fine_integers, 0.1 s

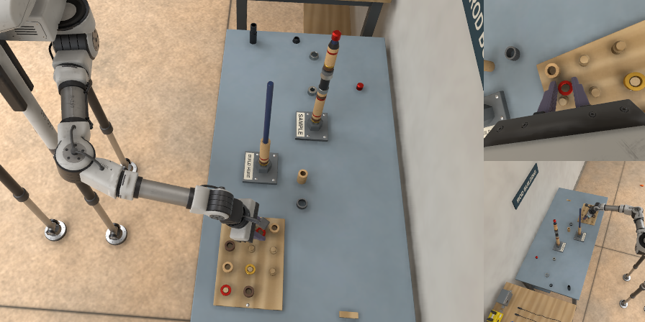R 761 -417 32, 51 2 -86, -16 -98 -12, 28. Base. Camera 715 -889 1267, -1 49 -87, 100 3 0
76065,-41696,3218,-29482,2810,-8002,2804,0,0,0

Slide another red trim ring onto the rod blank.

76069,-41641,5470,-29488,2811,-8005,2652,-4,-8,0
